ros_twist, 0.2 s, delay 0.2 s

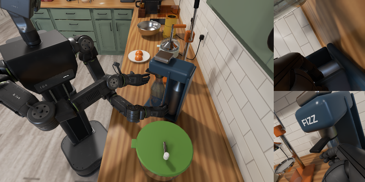R 364 371 234, -48 77 -41, 85 53 0, 81, tips 13 -10 103, 18 89 104, 3 90 105, -11 90 102, -24 88 86. L 538 398 71, -25 92 -29, -96 -26 -2, 6, tips 13 -29 104, 17 -47 106, 6 -47 105, -10 -48 103, -23 -48 92. Camera 840 -67 764, -52 46 -72, 66 75 -1

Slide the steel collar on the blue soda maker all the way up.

right_twist: {linear: {x: 0.003, y: -0.001, z: 0.041}, angular: {x: 0.00, y: 0.00, z: 0.00}}
right_gripper: {position: 0.081}
right_thumb: {thumb_x: 0.000, thumb_y: 0.000, thumb_z: 0.000}
right_index: {index_x: 0.000, index_y: 0.000, index_z: 0.000}
right_middle: {middle_x: 0.000, middle_y: 0.000, middle_z: 0.000}
right_ring: {ring_x: 0.000, ring_y: 0.000, ring_z: 0.000}
right_little: {little_x: 0.000, little_y: 0.000, little_z: 0.000}
left_twist: {linear: {x: 0.000, y: 0.000, z: 0.000}, angular: {x: 0.00, y: 0.00, z: 0.00}}
left_gripper: {position: 0.000}
left_thumb: {thumb_x: 0.000, thumb_y: 0.000, thumb_z: 0.000}
left_index: {index_x: 0.000, index_y: 0.000, index_z: 0.000}
left_middle: {middle_x: 0.000, middle_y: 0.000, middle_z: 0.000}
left_ring: {ring_x: 0.000, ring_y: 0.000, ring_z: 0.000}
left_little: {little_x: 0.000, little_y: 0.000, little_z: 0.000}
